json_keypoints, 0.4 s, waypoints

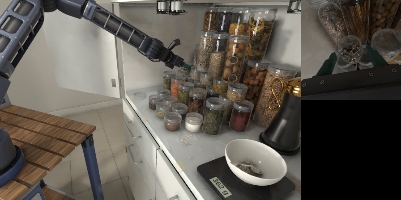R 636 676 159, 55 67 -50, 77 -63 0, 79. Camera 818 -293 453, -33 83 -46, 93 37 0
{"arm": {"points": [571.0, 595.3, 219.4, 598.2, 707.1, 159.3, 674.7, 644.5, 158.9]}}

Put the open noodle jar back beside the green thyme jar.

{"arm": {"points": [496.2, 460.7, 262.2, 523.3, 572.3, 202.0, 599.9, 509.8, 201.6]}}
